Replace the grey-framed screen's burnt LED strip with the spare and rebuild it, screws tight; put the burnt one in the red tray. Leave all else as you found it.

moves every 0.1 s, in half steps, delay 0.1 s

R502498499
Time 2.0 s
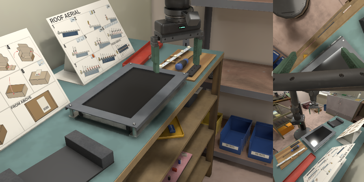C528 R524582439500600500406500465110e604500400

B503502500
B511506500
B522512500
B533519500
B542524500
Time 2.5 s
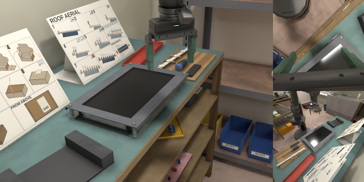C528 R518582443500600500406500465110e600500403

R499502503 B549528500
B554530500
B556531500
B555531500
B552529499
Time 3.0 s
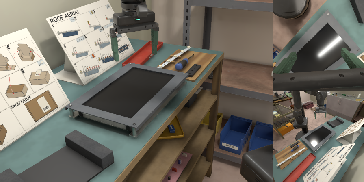C528 R493582464500600500406500465110e577500423

B548527499
B541523500
B532518500
B522512500
B511506500
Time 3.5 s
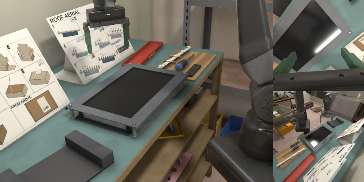C528 R474582481501600500406501466110e556500441

hold
R504498498
hold
hold
hold
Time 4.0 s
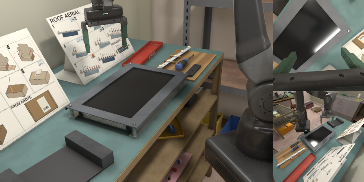C528 R473582482500600500406500465110e553500443

hold
R504498503500502500500
R518500520504510500500
R535504540509522500500
R558504566515536499500
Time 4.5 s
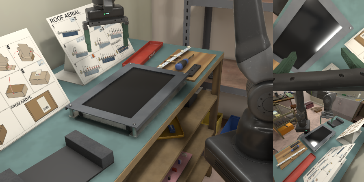C528 R475582485501600502404501471110e554500443

R574506587520546499500
R582506597522552499500
R584506598522554499500
R585506600523554497500
R584506598523552497500
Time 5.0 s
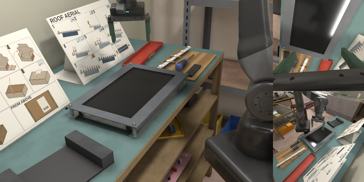C528 R495584509506598519401503516110e561498446

R574506587520546499500
R563504571517538498500
R543502547512526498500
R525502525508516498500
R512500510
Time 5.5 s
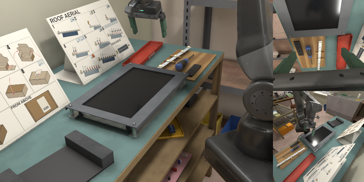C528 R510586528517594529413500549110e562498451

hold
hold
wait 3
R504498498
hold
hold
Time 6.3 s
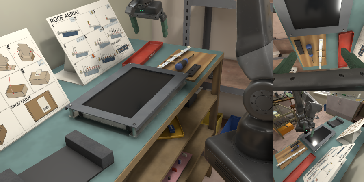C528 R511586529518594530414500551110e562498451

hold
R518512495496504505460
R539530488490508507460
R563550482486510512460
R578564476481512515500
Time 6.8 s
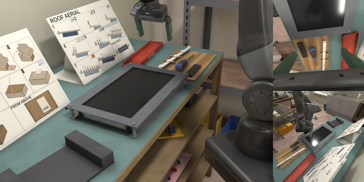C528 R515589528516595526415500553110e564498451

R588570473477516517460
R586570474477516517460
R576562477481514515460
R563550482483510511472
R541532487489506506500
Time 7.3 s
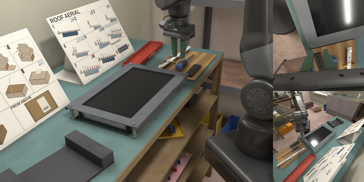C528 R538609521502600504424499564015e572497451

R523518492495504503500
hold
R504500498
hold
hold
R502502499498520501500
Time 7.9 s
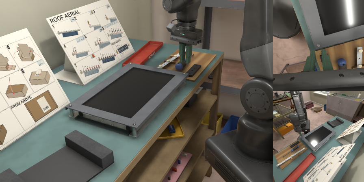C528 R543612520500600500425500566015e573497453

R502506499498542501500
R500510500500566500500
R499514498500584500500
R499514498500594500500
R500514500500598500500
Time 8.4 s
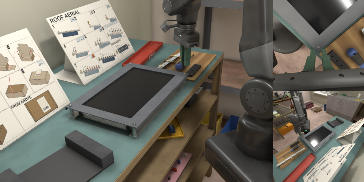C528 R543614519500600500463500593015e572497454

R500514500500598500500
R499514498500596500500
R499512498500584500500
R502510499500568500500
R502506499500546500500
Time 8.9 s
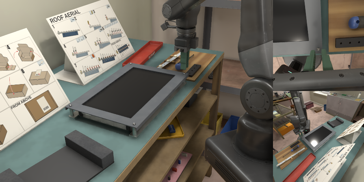C528 R542618519500600500553500585015e570498457

R502502499500524500500
R499500498500510500500
hold
R502500499
hold
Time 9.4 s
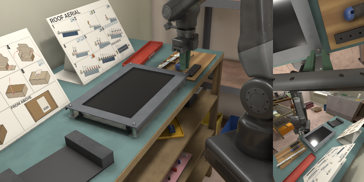C528 R542619519500600500567500574015e570498457

hold
hold
R499512498
R499522498
R499522498500498500500
R500514500
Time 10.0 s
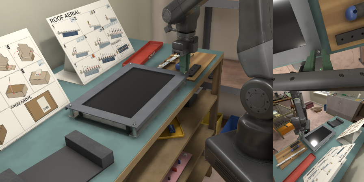C528 R542622519500600499567500575015e569499459

hold
hold
R501500497500500500485
hold
R500500500
hold
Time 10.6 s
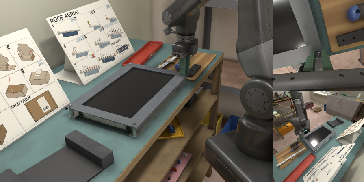C528 R542624519500600500566500575015e568499460

hold
hold
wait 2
R502498499501452502500
R502498499501404502500
R502498499500386500500
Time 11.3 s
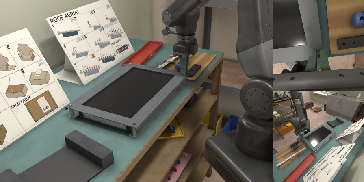C528 R542624519500600500546500589007e568499460

R502498499502384499500
R502498499502384499500
R502498499502384499500
R502498499500384500500
R500498500500382500500
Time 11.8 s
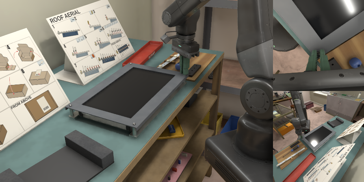C528 R542624519500600500443500582007e568499460

R500498500500382500500
R500498500500384500500
R500498500500384500500
R500498500502384499500
R500498500503384501500
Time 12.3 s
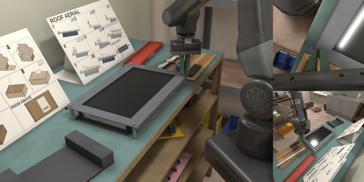C528 R542624519500600500401500486007e568499460

R500498500501384502500
R500498500500384500500
R500498500500384500500
R500498500502384499500
R500498500502384499500
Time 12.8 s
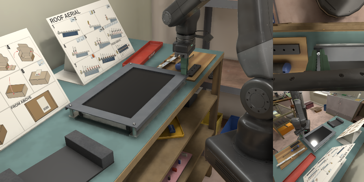C528 R542624519500600500466500406007e568499460

R500498500500384500500
R500498500500384500500
R500498500501384502500
R500498500501384502500
R500498500500384500500
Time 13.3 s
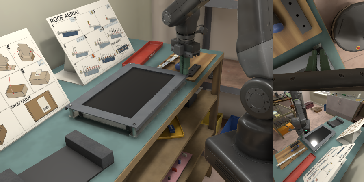C528 R542624519500600500568500427007e568499460

R500500500502384499500
R500500500501384502500
R500498500501388502500
R500500500500408500500
R502500499500432500510
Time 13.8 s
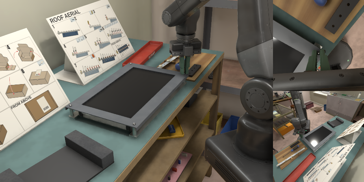C528 R542624519500600500597500523007e568499460

R502500499501464502508
hold
R502498499500498500500
R499498498500508500500
R499500498500548500500
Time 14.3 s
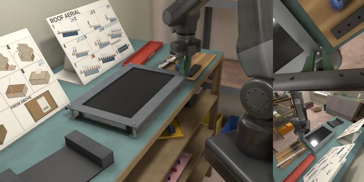C528 R542624519500600500590500544015e568499460

R502500499500592500500
R502500499500612500500
R502498499500616500500
R500498500500616500500
R500500500500616500500
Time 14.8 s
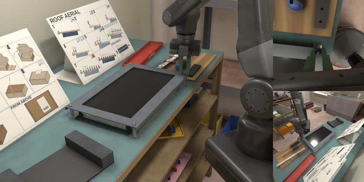C528 R542624519500600500591500458015e568499460

R501500497500616500500
R501498497500618500500
R502498499498618501500
R500500500498616501500
R500500500500616500500
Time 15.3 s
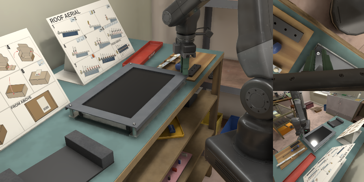C528 R542624519500600500504500400015e568499460

R502500499500616500500
R502498499500616500500
R502498499500616500500
R499500498500616500500
R499500498498616501500
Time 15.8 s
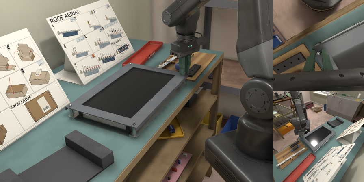C528 R542624519500600500413500450015e568499460

R500500500498616501500
R502498499500616500500
R502498499500616500500
R502498499500616500500
R502500499500616500500
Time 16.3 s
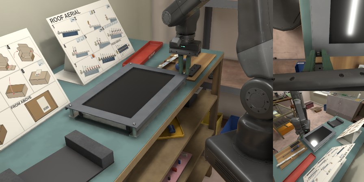C528 R542624519500600500416500554015e568499460

R500500500500616500500
R500500500500616500500
R502500499500616500500
R501498497500616500500
R501498497500612500500
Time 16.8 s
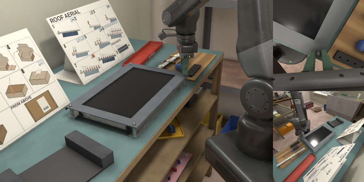C528 R542624519500600500509500600015e568499460

R500498500500592500500
R500500500500568500485
R502500499500536500500
hold
hold
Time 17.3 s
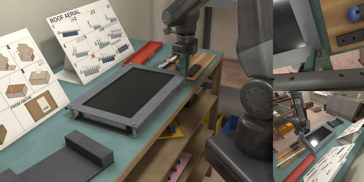C528 R542624519500600499566500575015e568499460

hold
hold
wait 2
R500498500501452502500
R500498500501404502500
R500498500500386500500
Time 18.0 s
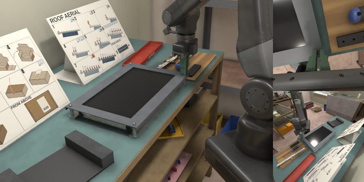C528 R542624519500600500562500578007e568499460

R500498500502384499500
R500498500503384501500
R500498500501384502500
R500498500500384500500
R500498500500384500500
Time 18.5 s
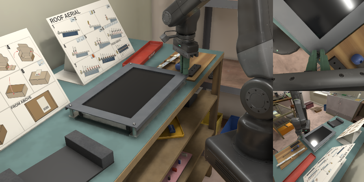C528 R542624519500600500452500588007e568499460

R500500500500384500500
R500500500500384500500
R500500500500384500500
R500500500501384502500
R500500500501384502500
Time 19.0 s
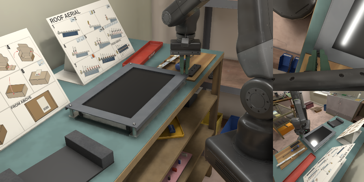C528 R542624519500600500400500508007e568499460

R500500500501384502500
R500500500502384499500
R502500499502384499500
R500500500501384502500
R500500500500384500500
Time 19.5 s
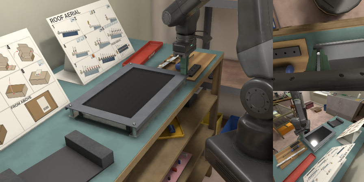C528 R542624519500600500456500410007e568499460

R500500500502384499500
R500500500503384501500
R500500500501382502500
R500500500500382500500
R500500500502384499500
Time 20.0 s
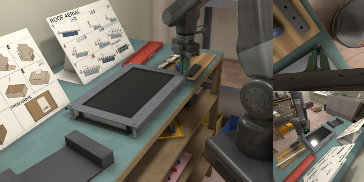C528 R542624519500600500560500420007e568499460

R500500500503384501500
R500500500501384502500
R500500500500388500500
R500500500500408500500
R500500500500434500510
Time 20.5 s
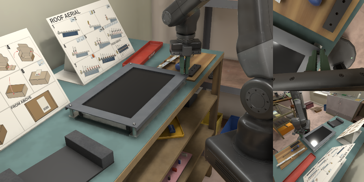C528 R542624519500600500599500515007e568499460

R500500500500464500508
hold
hold
hold
hold
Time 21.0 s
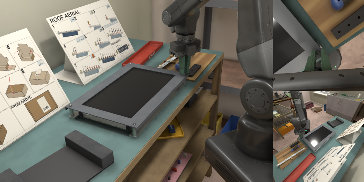C528 R542624519500600500589500545015e568499460

R502498499501508502500
R502498499501548502500
R502500499500592500500
R501500497500612500500
R501500497500616500500
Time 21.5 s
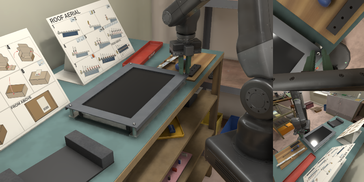C528 R542624519500600500598500522015e568499460

R502498499498616501500
R500500500498616501500
R500500500500616500500
R502498499500616500500
R502498499500618500500
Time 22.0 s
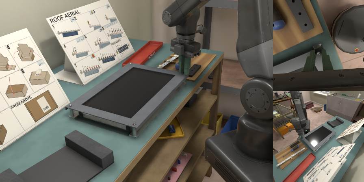C528 R542624519500600500556500417015e568499460

R502500499500618500500
R499500498500616500500
R499500498498616501500
R502498499498616501500
R502498499500616500500
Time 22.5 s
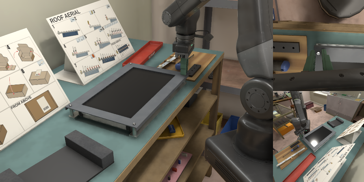C528 R542624519500600500452500412015e568499460

R502498499500616500500
R500500500500616500500
R500500500500616500500
R500500500500616500500
R502500499498616501500
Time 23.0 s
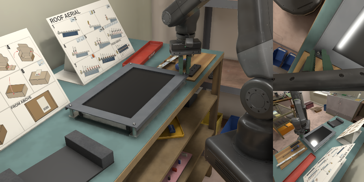C528 R542624519500600500400500502015e568499460

R502498499499616503500
R501498497500616500500
R501498497500616500500
R500500500500616500500
R502500499500616500500
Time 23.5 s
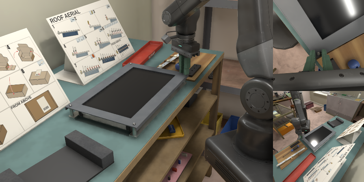C528 R542624519500600500456500590015e568499460

R502500499500616500500
R500498500500612500500
R500498500500592500500
R502500499500568500485
R502500499500536500500
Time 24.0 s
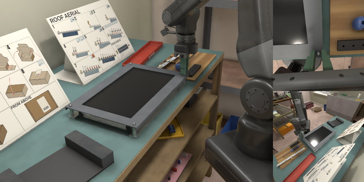C528 R542624519500600500553500585015e568499460

hold
hold
R501500497500500500500
hold
hold
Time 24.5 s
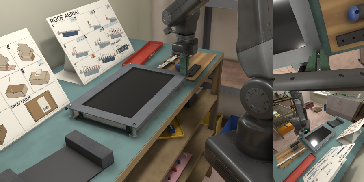C528 R542624519500600500566500575007e568499460

hold
R502500499500452500500
R502498499500402500500
R502498499500386500500
R502498499500384500500
R502498499500384500500
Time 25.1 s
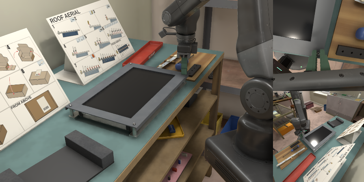C528 R542624519500600500515500599007e568499460

R502498499501384502500
R502498499501384502500
R500500500502384499500
R500500500502384499500
R500498500500384500500
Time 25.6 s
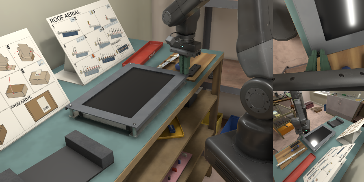C528 R542624519500600500419500559007e568499460

R500500500500384500500
R500500500500384500500
R500500500500384500500
R500500500501384502500
R500500500501384502500
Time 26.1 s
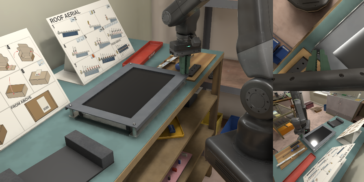C528 R542624519500600500410500456007e568499460

R500500500500384500500
R500500500502382499500
R500500500503382501500
R500500500501384502500
R500500500500384500500
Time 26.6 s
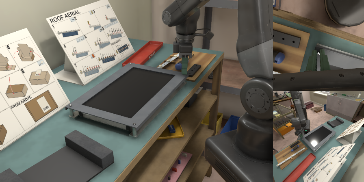C528 R542624519500600500499500400007e568499460

R500500500502384499500
R500500500501384502500
R499500498501384502500
R499500498500384500500
R499500498502384499500
